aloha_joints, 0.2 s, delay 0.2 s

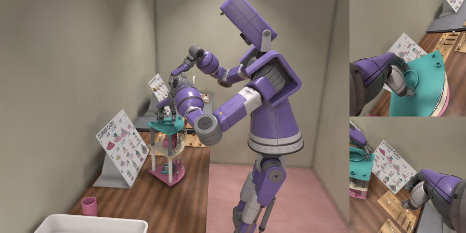R joints 49 55 -18 123 63 -95 26, 420 -245 1171, 0 0 -100, 96 27 0, 30, tips 15 24 125, 24 70 125, 6 69 125, -10 40 66. L joints 58 31 -52 116 43 -86 34, 440 34 1072, 0 -1 -100, -87 50 0, 54, tips 15 -12 124, 24 -81 125, 5 -80 125, -10 -43 55. Torso joints 540. Base. Camera 202 1408 1566, 14 -94 -32, -99 -14 -1
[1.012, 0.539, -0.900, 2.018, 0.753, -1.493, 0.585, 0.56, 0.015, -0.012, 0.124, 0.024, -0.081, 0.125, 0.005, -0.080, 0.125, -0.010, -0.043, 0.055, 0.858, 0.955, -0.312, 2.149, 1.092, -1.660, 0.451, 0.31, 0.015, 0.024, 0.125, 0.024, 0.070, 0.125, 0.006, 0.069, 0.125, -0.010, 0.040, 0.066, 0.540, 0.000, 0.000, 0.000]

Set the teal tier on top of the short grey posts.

[1.013, 0.539, -0.900, 2.018, 0.754, -1.493, 0.584, 0.64, 0.015, -0.008, 0.125, 0.024, -0.085, 0.125, 0.005, -0.085, 0.125, -0.010, -0.043, 0.055, 0.859, 0.955, -0.311, 2.150, 1.093, -1.660, 0.451, 0.32, 0.016, 0.024, 0.125, 0.024, 0.070, 0.125, 0.006, 0.069, 0.125, -0.010, 0.040, 0.066, 0.540, 0.000, 0.000, 0.000]
